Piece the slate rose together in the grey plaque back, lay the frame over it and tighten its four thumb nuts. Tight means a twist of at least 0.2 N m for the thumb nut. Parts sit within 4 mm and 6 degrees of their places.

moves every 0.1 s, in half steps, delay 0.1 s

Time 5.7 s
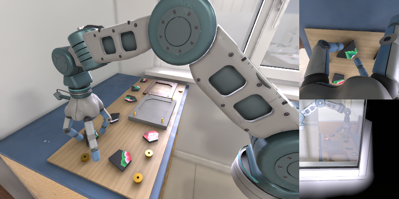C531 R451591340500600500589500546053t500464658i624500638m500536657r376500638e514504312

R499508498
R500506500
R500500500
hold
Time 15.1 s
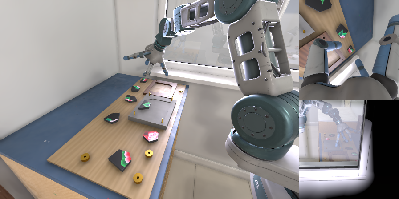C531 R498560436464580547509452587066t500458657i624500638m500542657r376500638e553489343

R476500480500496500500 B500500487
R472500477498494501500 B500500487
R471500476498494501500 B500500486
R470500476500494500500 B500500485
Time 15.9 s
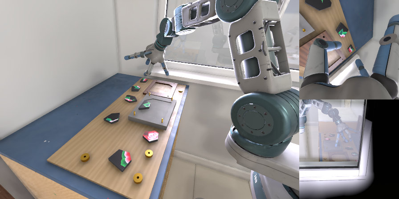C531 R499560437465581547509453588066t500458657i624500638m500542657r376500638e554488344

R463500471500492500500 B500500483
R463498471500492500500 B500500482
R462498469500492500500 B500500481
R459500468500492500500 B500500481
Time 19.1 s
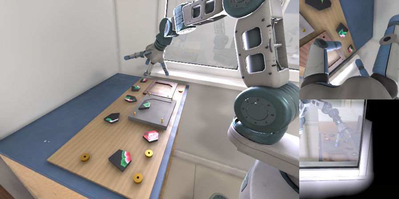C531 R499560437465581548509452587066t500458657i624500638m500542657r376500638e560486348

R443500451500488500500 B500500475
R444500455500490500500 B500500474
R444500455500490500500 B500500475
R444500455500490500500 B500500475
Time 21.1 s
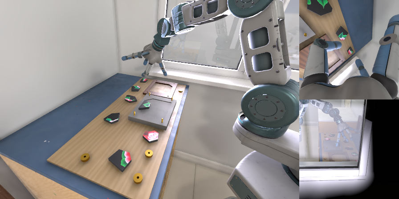C531 R496560435464581547508452588066t500458657i624500638m500542657r376500638e563485351

R454500462500490500500 B500500479
R454500462500490500500 B500500480
R456500461500492500500 B500500481
R457500463500492500500 B500500481
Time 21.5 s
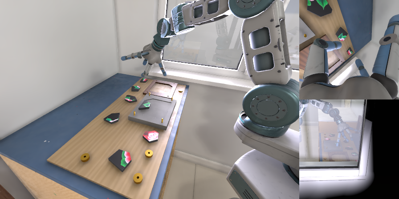C531 R495560434463580547507452588066t500458657i624500638m500542657r376500638e564486351

R457500464500492500500 B500500481
R460500465500492500500 B500500482
R460498465500492500500 B500500483
R460498465500492500500 B500500483
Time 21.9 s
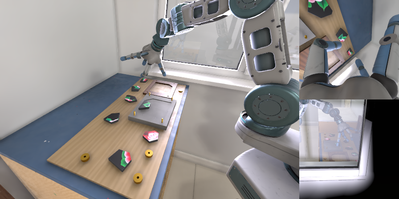C531 R495560434463580547507452588066t500458657i624500638m500542657r376500638e564486351

R461500467500492500500 B500500483
R464500470500492500500 B500500484
R464498470500492500500 B500500485
R466498469500492500500 B500500485
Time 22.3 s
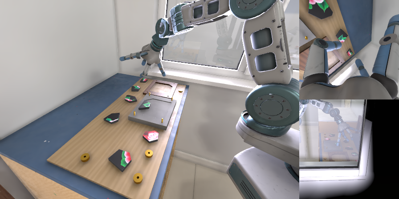C531 R494560433463581546506452588066t500458657i624500638m500542657r376500638e564486352

R467500471500494500500 B500500485
R468500473498494501500 B500500486
R468500473498494501500 B500500487
R471500474500494500500 B500500488
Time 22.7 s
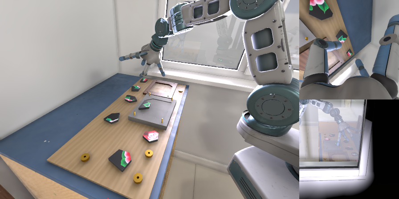C531 R493560432463581546506453588066t500458657i624500638m500542657r376500638e565486352

R472500473500494500500 B500500488
R473500475500494500500 B500500489
R475500478500494500500e485500487 B500500489
R476500480 B500500490
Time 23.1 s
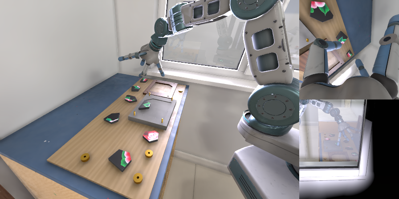C531 R492560431462581545505453588066t500458657i624500638m500542657r376500638e565486352

R477500479500496500500 B500500491
R477500479500496500500 B500500491
R481500482500496500500 B500500492
R482500484500496500500 B500500493
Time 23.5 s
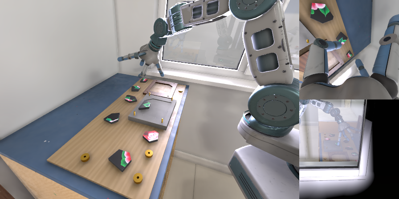C531 R491560431462581545505453588066t500458657i624500638m500542657r376500638e564487351

R483500486500496500500 B500500494
R484498485500496500500 B500500494
R488500488 B500500494
R489500490501498502500 B500500495
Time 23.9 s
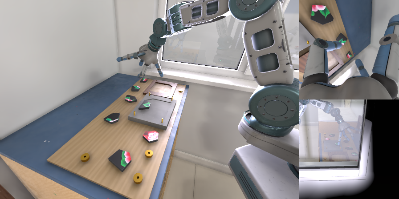C531 R491560430462581545504453588066t500458657i624500638m500542657r376500638e564487351

R489500490501498502500 B500500496
R489498490500498500500 B500500497
R491498491500498500500 B500500498
R493500494500498500500 B500500498
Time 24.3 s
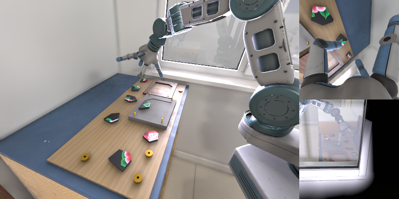C531 R490560429461580545504453588066t500458657i624500638m500542657r376500638e564487351

R496500495
R523500521500504500500
R549500541500510500500
R543500531 B502500500
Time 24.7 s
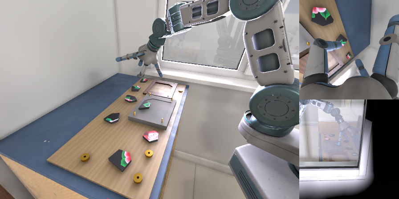C531 R491560430462581545504452588066t500458657i624500638m500542657r376500638e564487351

R514498502 B504500500
R497500488 B505500501
R499500487 B506500501
R500500487 B507500500
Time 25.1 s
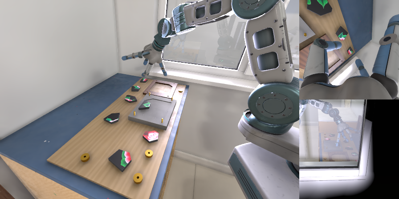C531 R496560435463580547507453588066t500458657i624500638m500542657r376500638e567486353

R501500484 B508500500
R500500480 B509500500
R498500477 B510500500
R499500474 B512500500
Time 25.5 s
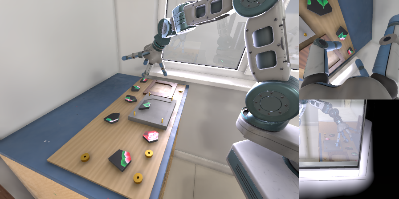C531 R496560435463580547507452588066t500458657i624500638m500542657r376500638e568484355

R499500474 B513500499
R499500474 B513500499
R500500471 B514500500
R499500468 B515500500
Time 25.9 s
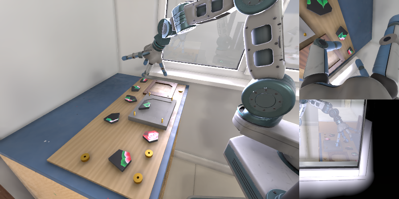C531 R496560435463580547508452588066t500458657i624500638m500542657r376500638e569483357

R499500468 B515500500
R499500468 B515500500
R500498465 B516500500
R500500465 B517500500
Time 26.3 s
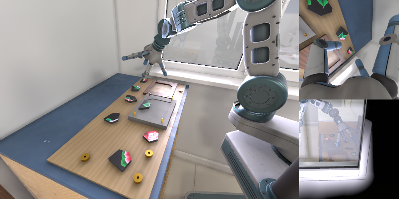C531 R496560434463580547507452588066t500458657i624500638m500542657r376500638e570482358

R500500465 B517500499
R500500467 B517500499
R500500467 B517500499
R500500465 B517500500
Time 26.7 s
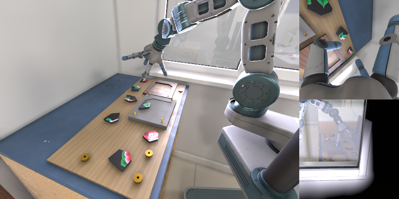C531 R497560435463580547508452588066t500458657i624500638m500542657r376500638e571480361

R498500466 B516500500
R498500466 B516500500
R498500466 B516500500
R501500469 B515500500
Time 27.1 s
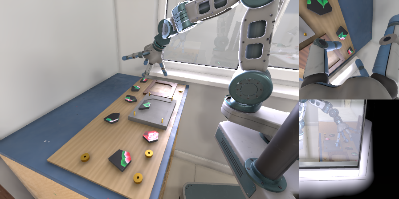C531 R497560435463580547508452588066t500458657i624500638m500542657r376500638e573479364

R499500470 B514500500
R499500470 B514500500
R499500474 B513500500
R500498476 B512500499
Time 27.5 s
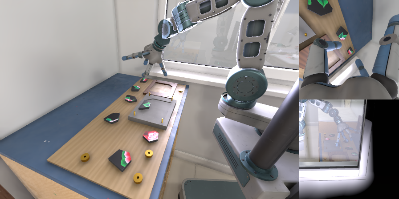C531 R497560435463580547508452588066t500458657i624500638m500542657r376500638e575478367

R500500476 B511500499
R499500478 B511500500
R498500481 B510500500
R499500483 B508500500
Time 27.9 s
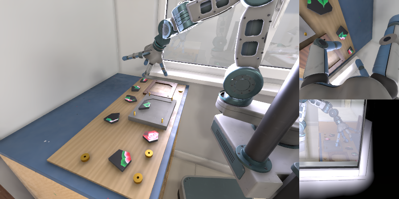C531 R497560435463580547508452588066t500458657i624500638m500542657r376500638e576478369

R500500485 B506500500
R500500487 B506500500
R500500491 B505500500
R499500494 B503500500
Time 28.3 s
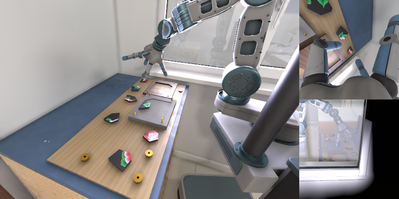C531 R497560435463580547508453588066t500458657i624500638m500542657r376500638e576478370

hold
hold
hold
R498498501 B501500501
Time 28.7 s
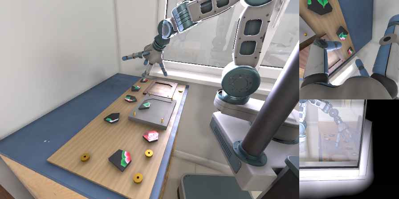C531 R497560435464581547508453588066t500458657i624500638m500542657r376500638e576478370

R498498501 B501500503
R501500502 B500500504
R503500503 B500500505
R504500505 B500500506
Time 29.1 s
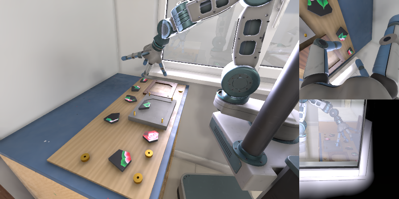C531 R496560434463580546507453588066t500458657i624500638m500542657r376500638e576478370

R506500508500502500500 B501500506
R508500507 B501500507
R511500510500504500500 B501500508
R511500510 B500500509
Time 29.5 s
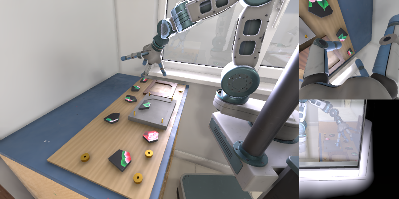C531 R495560434463581546506453588066t500458657i624500638m500542657r376500638e576478370

R512498512500504500500 B500500509
R513498514 B501500510
R514500516500504500500 B501500511
R514502516500504500500 B501500512
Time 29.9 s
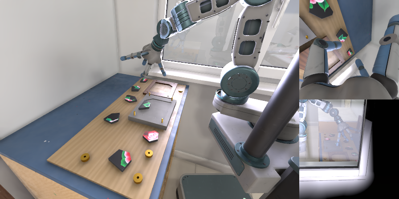C531 R495560433463580546506453588066t500458657i624500638m500542657r376500638e576478370

R516500515500504500500 B501500513
R519500518500506500500 B501500514
R521500521500506500500 B501500514
R521500521500506500500 B501500514
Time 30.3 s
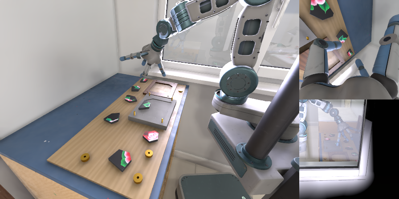C531 R494560432462580546506453588066t500458657i624500638m500542657r376500638e575478369

R522500523500506500500 B501500515
R522500523500506500500 B502500516
R522498525500506500500 B502500517
R523500527500506500500 B501500518
